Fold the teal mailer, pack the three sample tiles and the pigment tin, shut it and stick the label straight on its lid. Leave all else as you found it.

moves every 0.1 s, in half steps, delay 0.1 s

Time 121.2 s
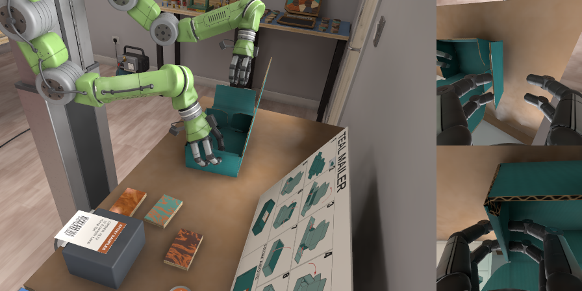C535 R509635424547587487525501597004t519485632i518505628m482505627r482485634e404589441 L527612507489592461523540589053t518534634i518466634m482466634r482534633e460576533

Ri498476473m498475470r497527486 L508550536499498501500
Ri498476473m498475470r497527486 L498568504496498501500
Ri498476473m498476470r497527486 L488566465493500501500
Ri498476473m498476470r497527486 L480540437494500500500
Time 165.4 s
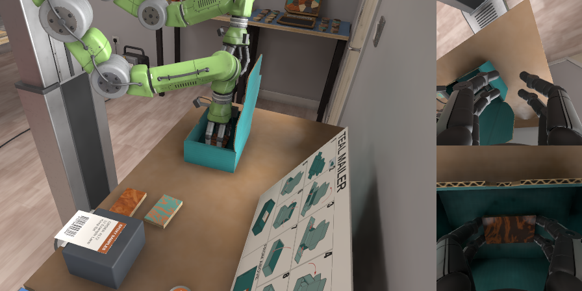C535 R512641458500600500528500596089t518448647i518553646m482553646r482448646e436585446 L521603513494598481572518567034t518525646i518475647m482476647r482525646e451563532

R497412497t500492500i500508500m500508500r500491500
R493404493t500491500i500508500m500508500r500490500
R486414470
R479432444499502501500t500497500i500503500
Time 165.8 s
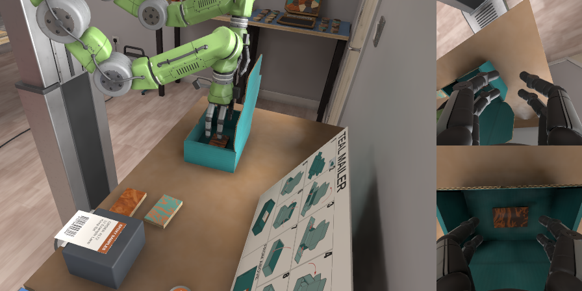C535 R511623457501600500528500596105t518439647i518560647m482560647r482440647e437583446 L521603513494598481572518567034t518525646i518475647m482476647r482525646e451562532

R469460421500504503500r500499500
R464482406501504501500
R461494403500504500500
R461496403499504501500
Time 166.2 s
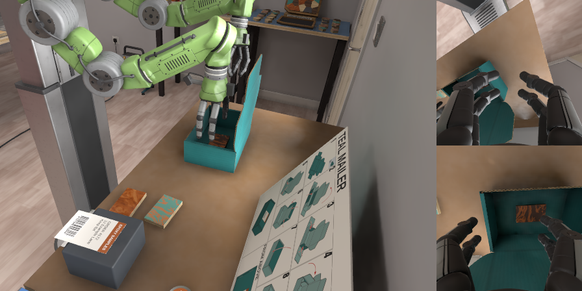C535 R505616440500600501530499595108t518438647i518562647m482562647r482438646e434581441 L521603513494598481572518567034t518525646i518475647m482476647r482525646e451562532

R461496403
R461498403499504501500
R461500403
R461502406497504500500
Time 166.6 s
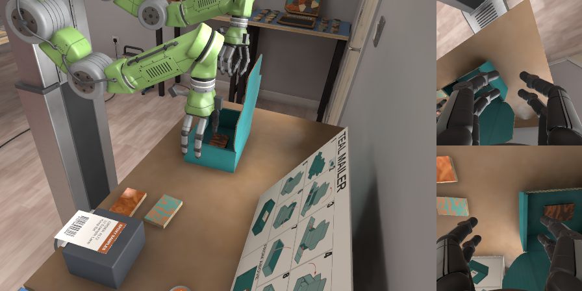C535 R497615419500600501533499594108t518438647i518562647m482562647r482438646e427581436 L521603513494598481572518567034t518525646i518475647m482476647r482525646e451562532

R458512409497504500500
R453522413499506501500
R450530415499506501500
R450534418499506501500
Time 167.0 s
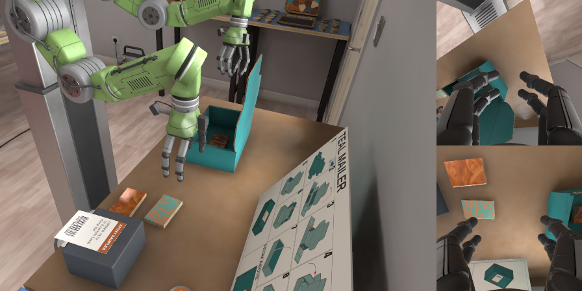C535 R488619400500600500536500593108t518438647i518562647m482562647r482438646e423582432 L521603512494598481572518567034t518525646i518475647m482476647r482525646e451562532

R449538420497506500500
R453536427497506500500
R470520455
R488506484
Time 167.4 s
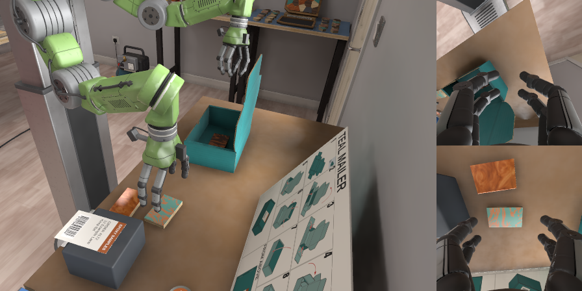C535 R478627383500600500540500592108t518438647i518562647m482562647r482438646e420585429 L521603512494598481572517567034t518525646i518475647m482476647r482525646e451563532

Re496466504
R500498503
hold
hold
